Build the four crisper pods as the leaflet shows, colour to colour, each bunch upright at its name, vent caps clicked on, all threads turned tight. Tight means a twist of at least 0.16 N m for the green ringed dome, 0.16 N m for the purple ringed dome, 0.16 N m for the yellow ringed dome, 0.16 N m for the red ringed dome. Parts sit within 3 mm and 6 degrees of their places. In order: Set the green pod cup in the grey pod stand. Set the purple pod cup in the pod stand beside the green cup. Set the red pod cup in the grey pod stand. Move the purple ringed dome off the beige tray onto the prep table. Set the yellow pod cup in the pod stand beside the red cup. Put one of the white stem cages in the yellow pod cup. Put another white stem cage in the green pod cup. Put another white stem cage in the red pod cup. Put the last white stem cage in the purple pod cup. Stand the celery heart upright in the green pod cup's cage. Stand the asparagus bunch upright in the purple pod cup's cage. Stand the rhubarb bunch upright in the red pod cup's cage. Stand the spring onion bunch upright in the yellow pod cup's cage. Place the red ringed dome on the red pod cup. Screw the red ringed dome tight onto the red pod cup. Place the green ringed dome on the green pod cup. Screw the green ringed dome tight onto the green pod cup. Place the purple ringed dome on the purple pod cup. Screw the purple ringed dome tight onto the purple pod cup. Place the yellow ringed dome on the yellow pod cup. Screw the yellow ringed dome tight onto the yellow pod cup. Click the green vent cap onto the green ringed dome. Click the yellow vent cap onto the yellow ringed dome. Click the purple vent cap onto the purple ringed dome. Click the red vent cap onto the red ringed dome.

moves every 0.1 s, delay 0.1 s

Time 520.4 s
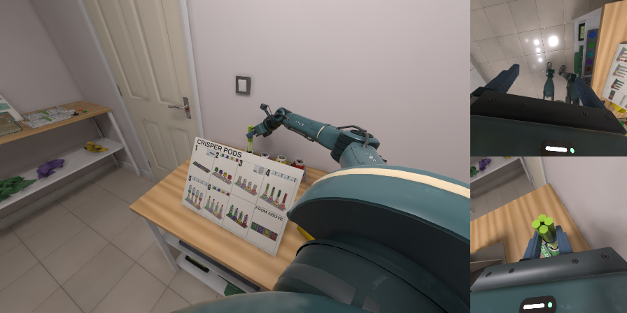C535 R518598435443564551567500575029e576557337 L382550273500600499575501566110e385506199 E459536

R500506500
hold
hold
hold
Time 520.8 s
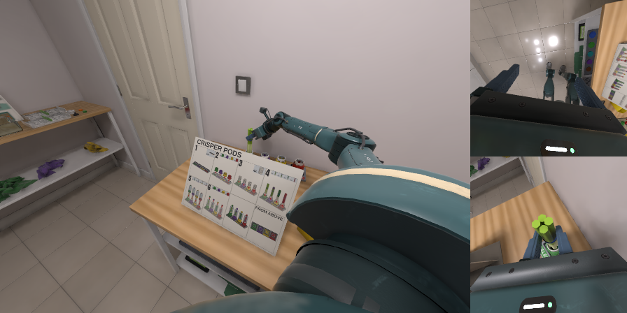C535 R519601435443564551567500574029e576558337 L382550273500600499575501566110e385506199 E459536

R501509500
R501518500
R500526500
R500527500
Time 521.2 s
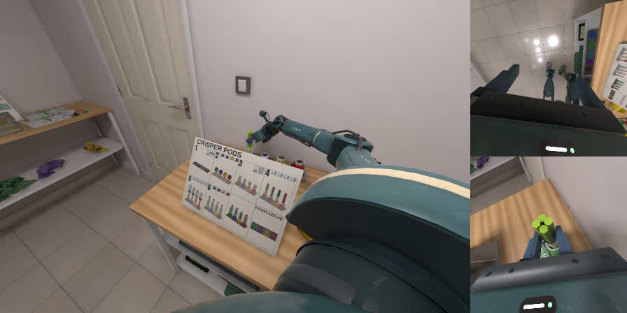C535 R519607435443564551567500574029e575560337 L382550273500600499575501566110e385506199 E459536

R500523500
R501514500
R500506500
hold
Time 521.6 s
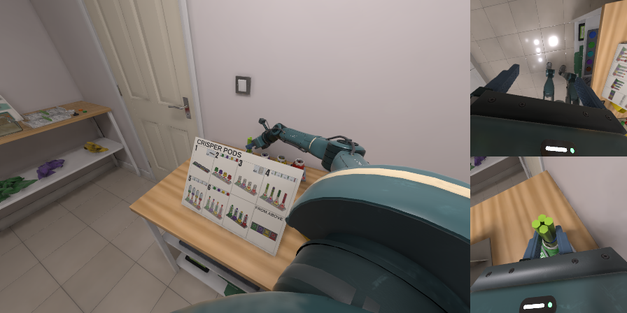C535 R519614435443564551567500574029e573563337 L382550273500600499575501566110e385506199 E459536

hold
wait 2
R500502500500499499513
hold
hold
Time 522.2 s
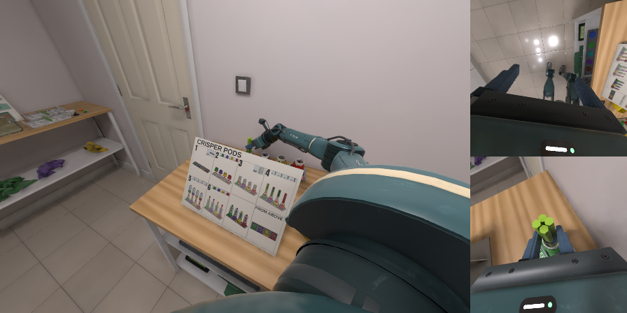C535 R519615435443565551566499575040e572564337 L382550273500600499575501566110e385506199 E459536

hold
R500495500
R500487500
R500474500
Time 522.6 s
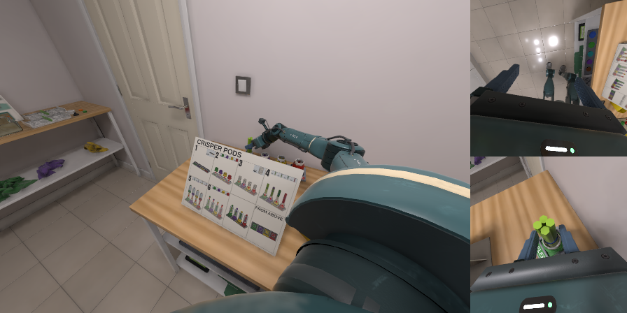C535 R519612435443565551566499575042e573562337 L382550273500600499575501566110e385506199 E459536

R500460499
R500452496e514476498
R501451491
R502464484
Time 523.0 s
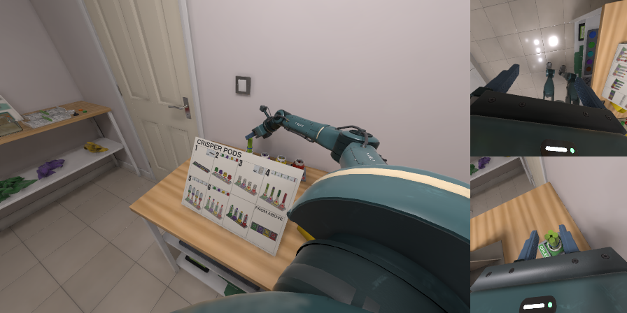C535 R519593433443565551566499575042e579553336 L382550273500600499575501566110e385506199 E459536

R502484478
R502502479499500501500
R501513487
R500514495
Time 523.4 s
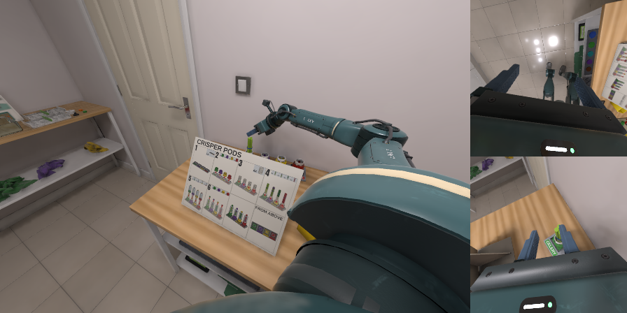C535 R520591425443565551567500575042e586550332 L382550273500600499575501566110e385506199 E459536

hold
hold
hold
B497498496
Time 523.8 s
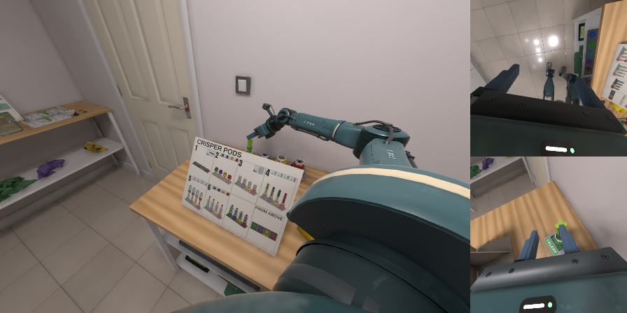C535 R520593425443565551566500575042e586550331 L382550273500600499575501566110e385506199 E459536

B490494483
B480489465
B470484449
B464481439
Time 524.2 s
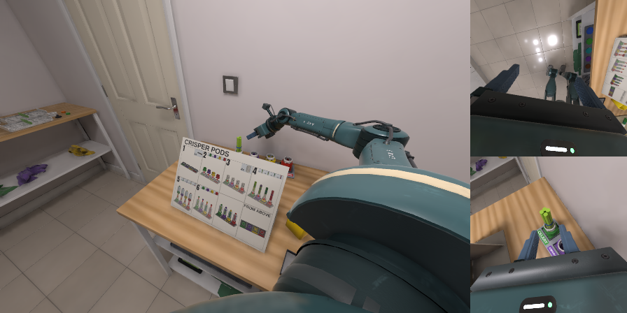C535 R520593425443565551566500575042e582550334 L382550273500600499575501566110e383506197 E459536

B462480435
B464481438
B469483448
B478488463
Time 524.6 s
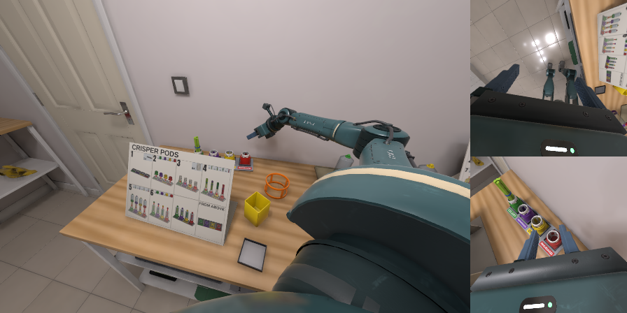C535 R519593425442564551566501575042e583550333 L382550273500600499575501566110e383506198 E459536

B489494480
B495496490
B494492484
B486484468
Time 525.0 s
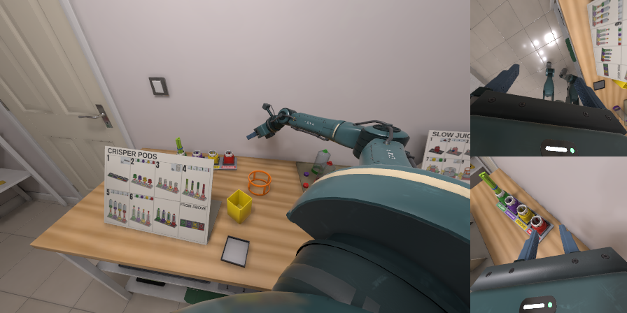C535 R520593425443565550566500575042e588550332 L382551273500600499575500566110e386506199 E459536

B479477452
B473472442
R501500500 B471471437
B472472439
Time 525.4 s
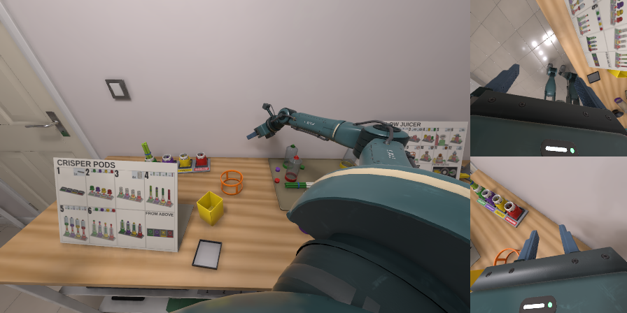C535 R520593425443565551566500575042e587550331 L382550273500600499575501566110e385506199 E459536

B476475446
B481480458
B488487473
hold
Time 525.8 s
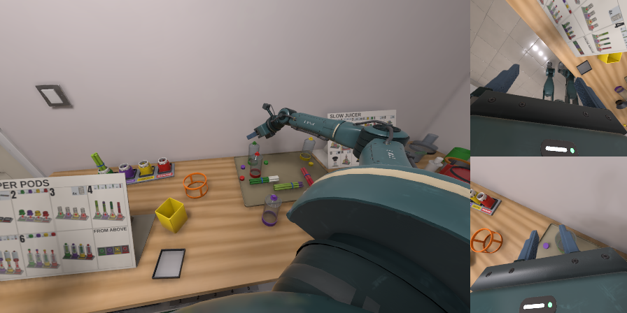C535 R519593425442564550566501575042e585550332 L382550273499600499575501566110e384506199 E459536

hold
hold
hold
hold
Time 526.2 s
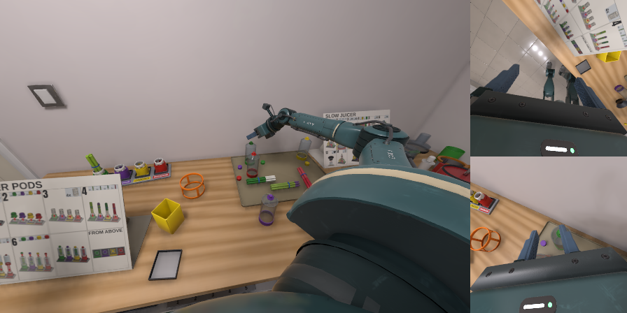C535 R520593425443564550566500575042e586550331 L382550273500600499575501566110e384506199 E459536

hold
hold
hold
hold
R503495498498504498500
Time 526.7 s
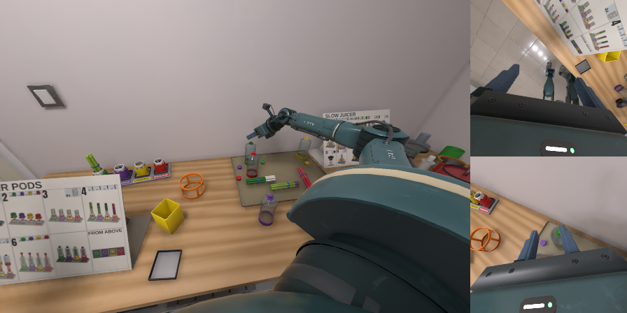C535 R520593425443564551566500575042e586550331 L382550273500600499575501566110e385506199 E459536

R507490495496508495500
R514492490491516492500
R521499486487524489500
R526504483484530489500
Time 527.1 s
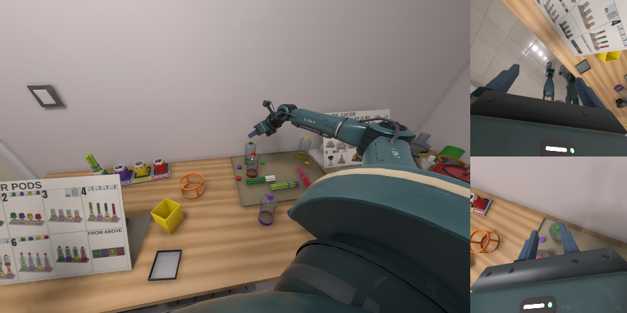C535 R525591421462576552581500558042e588547330 L382550273500600499575501566110e385506199 E459536

R527507481481532490507
R526509479479533492500
R525511477478533495500
R524512476477533497500
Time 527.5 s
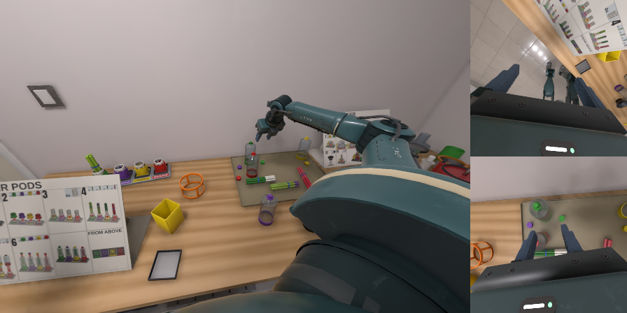C535 R535594413491591540598501520049e586547332 L382550273500600499575501566110e385506199 E459536

R523513475477532500500
R521513475478532503500
R520513475478532505500
R519513475479532508500
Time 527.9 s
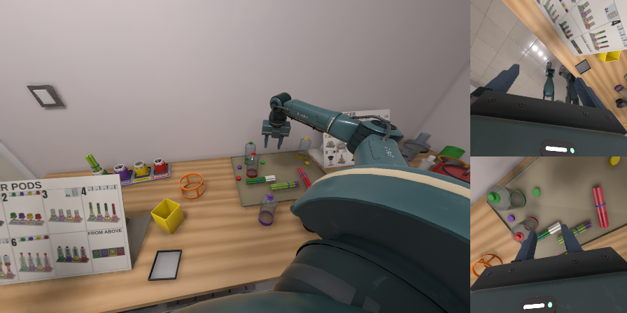C535 R545599403502600509596501471049e583549334 L382550273500600499575501566110e385506199 E459536

R518514476480532510500
R517515477481532512500
R515516478483531515500
R515518479486531517500
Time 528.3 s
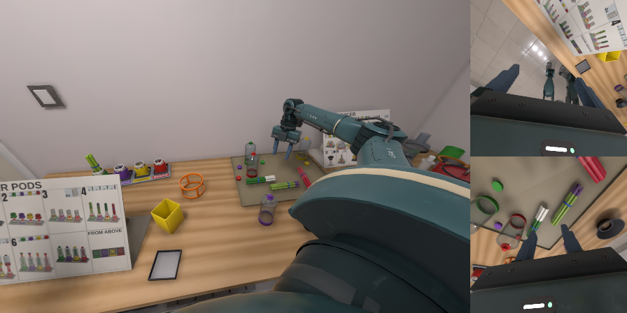C535 R553606391478596481567500426049e588548330 L382550273500600499575501566110e385506199 E459536

R515521480488532518500
R513529482489531520500
R512536484492530520500
R510537490495522515500
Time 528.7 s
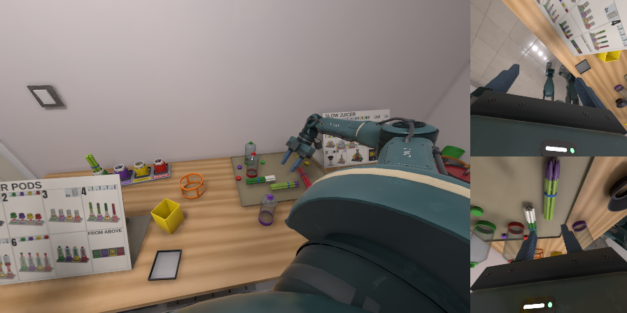C535 R558617384448583482532500405049e596544324 L382550273500600499575501566110e385506199 E459536

R507533495498513508500
R501522498500505504500
R499511499
R499504499500500500500
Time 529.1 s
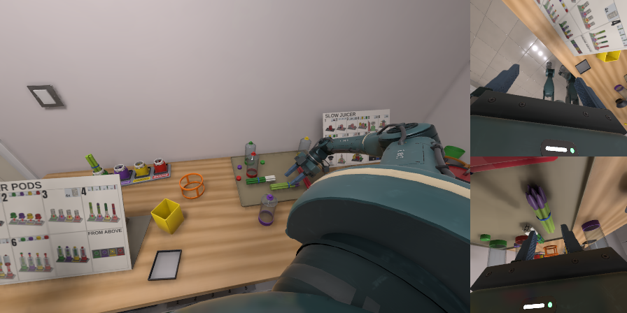C535 R561629382436576490516500401049e595547324 L382550273500600499575501566110e385506199 E459536

hold
hold
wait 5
R499499501
hold
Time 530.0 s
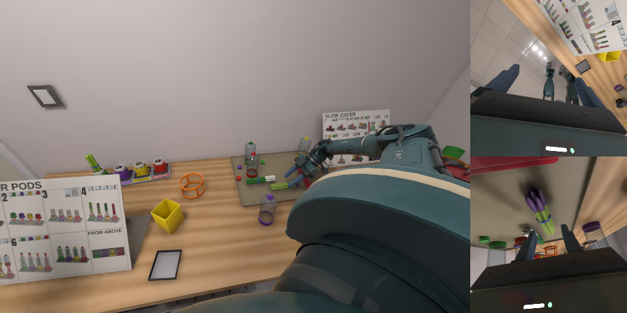C535 R561629382436577490515500401049e595547324 L382550273500600499575501566110e385506199 E459536

R500500500
hold
R500502500500500500495
R500508502
R501517504500499500495
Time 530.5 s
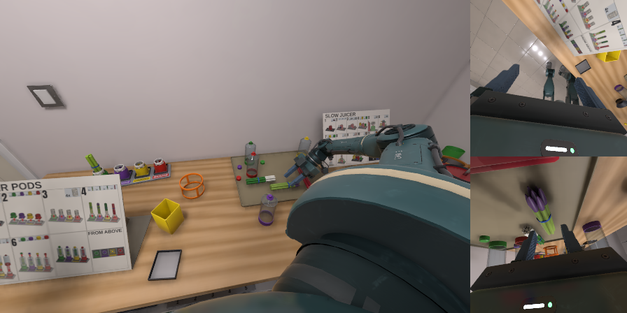C535 R561630382436577490515500401045e594548325 L382550273500600499575501566110e385506199 E459536

R501523503499498500495
R500523502
R499515500500500500500
hold
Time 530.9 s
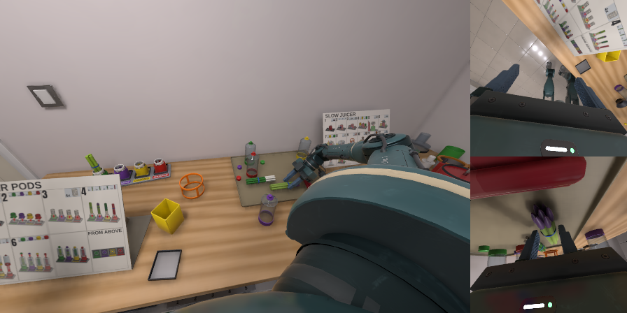C535 R561639383436576488517499402039e590555327 L382550273500600499575501566110e385506199 E459536

hold
R500500500500500500495
hold
R500500500500500500495
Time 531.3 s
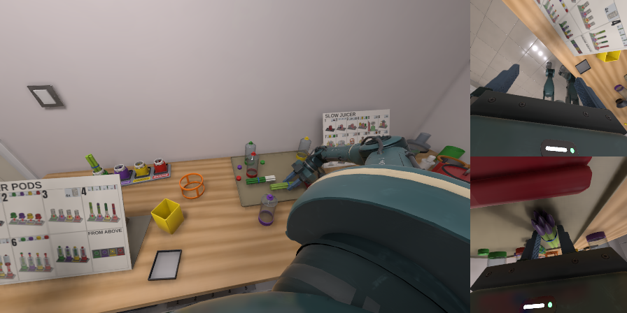C535 R561639383436576489517500401034e590555327 L382550273500600499575501566110e385506199 E459536

hold
R500500500500500500495
hold
R500499500500500500495
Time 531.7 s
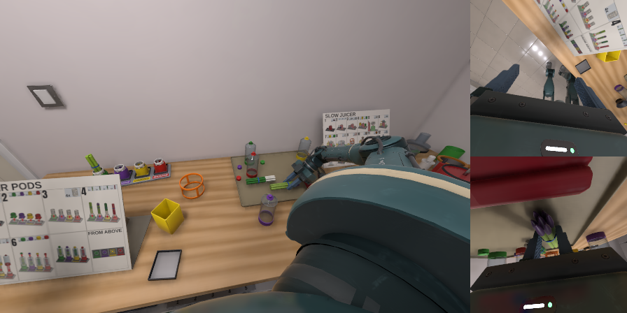C535 R561639383436576489517500401028e590555327 L382550273500600499575501566110e385506199 E459536

R500493500500500500504
R500483501
R501468501
R500456500
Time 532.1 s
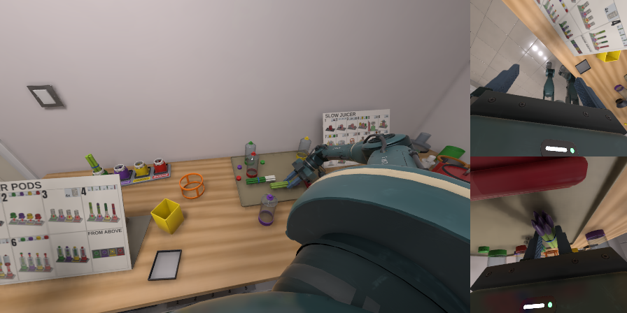C535 R561634384437576489517500401027e593550326 L382550273500600499575501566110e385506199 E459536

R500448500
R500445500
R500446500
R500450500e510484487
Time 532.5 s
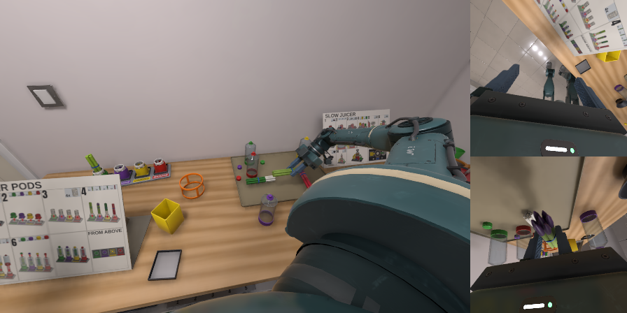C535 R561612384437577489517500401027e599538320 L382550273500600499575501566110e385506199 E459536

R500462500e507492491
R500475501
R500488500
R499496500
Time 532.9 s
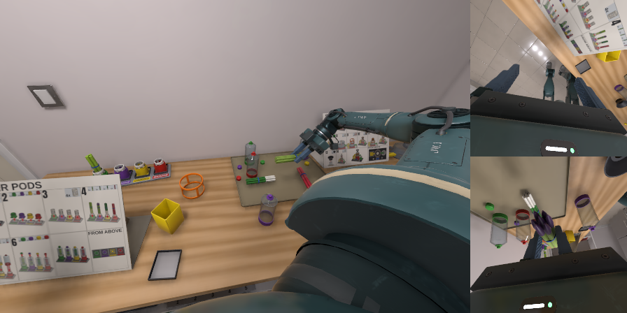C535 R561597384437577489517500401027e601535317 L382550273500600499575501566110e385506199 E459536

hold
hold
hold
hold
B501501504
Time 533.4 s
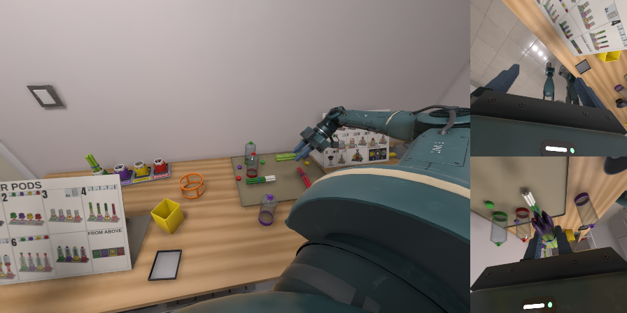C535 R561597384436576489517500401027e601535317 L382550273500600499575501566110e385506199 E459536

B503503516
B506506533
B508510548
B510512559
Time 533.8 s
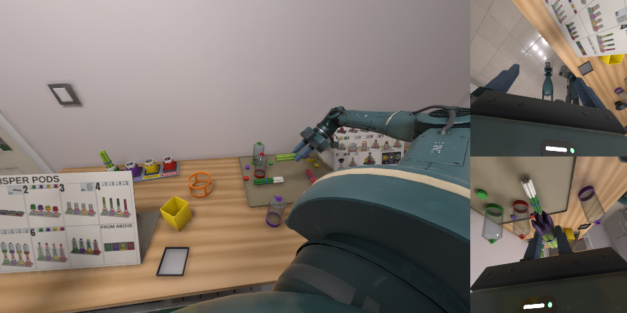C535 R561597383436576489517500401027e600535317 L382550273500600499575501566110e384506199 E459536

B511513564
B511513562
B509511554
B507508541
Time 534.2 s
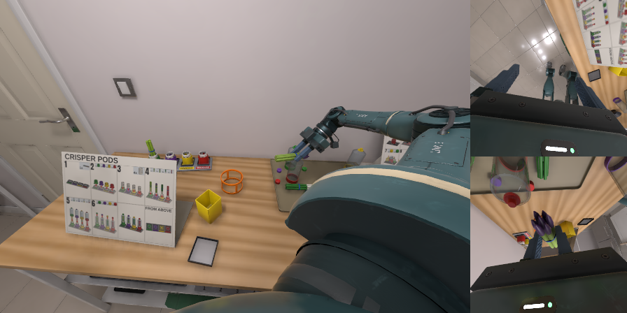C535 R561597383437577489517500401027e601535317 L382550273500600499575500566110e385506199 E459536

B504504523
B502502511
B503502515
B507504531
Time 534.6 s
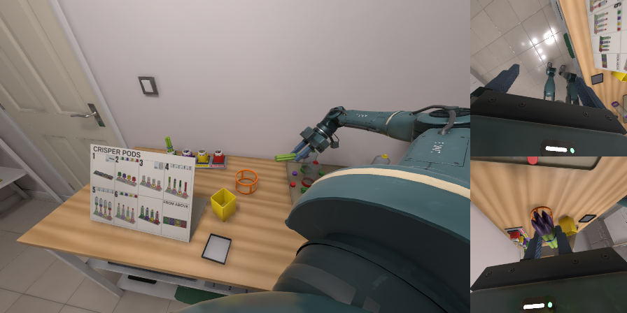C535 R561597384436576489517500401027e600535317 L382550273500600499575501566110e384506199 E459536

B511506548
B514508560
B515509564
B515509561
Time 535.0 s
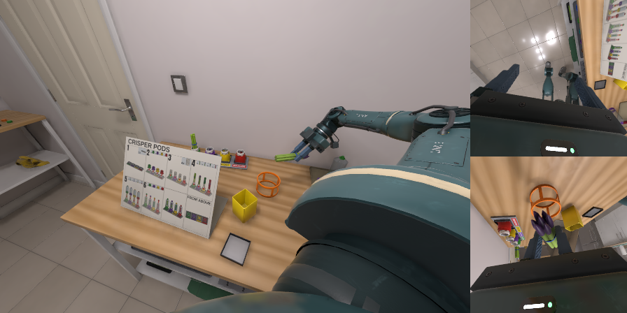C535 R561597384436576489517500401027e604535315 L382550273500600499575501566110e385506202 E459536

B513507553
B509505540
B505503522
hold
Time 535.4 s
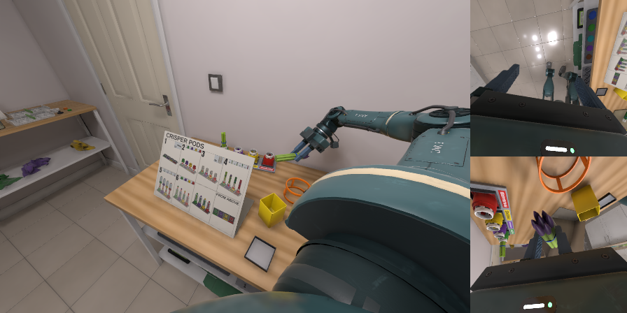C535 R561597384437577489517500401027e601535317 L382550273500600499575500566110e385506199 E459536

hold
hold
hold
hold
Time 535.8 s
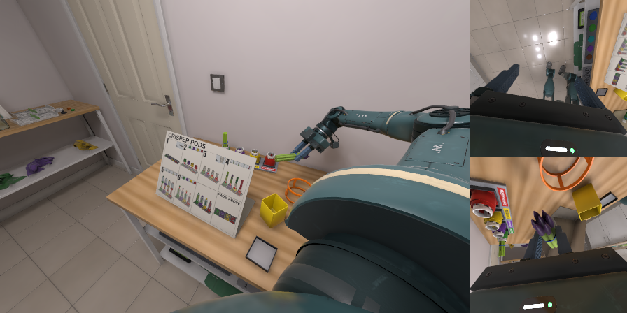C535 R561597384436576489517500401027e601535317 L382550273500600499575501566110e385506199 E459536

R498491501501498498500
R495483504501494495500
R488481509503486488500
R481484515506478481500
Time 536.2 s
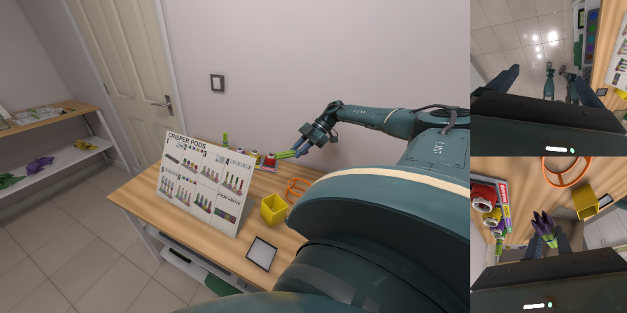C535 R557591386449584483532500405027e599538320 L382550273500600499575501566110e385506199 E459536

R479489520510474478500
R478493522512473478500
R477496523515472478500
R475498525517472480500
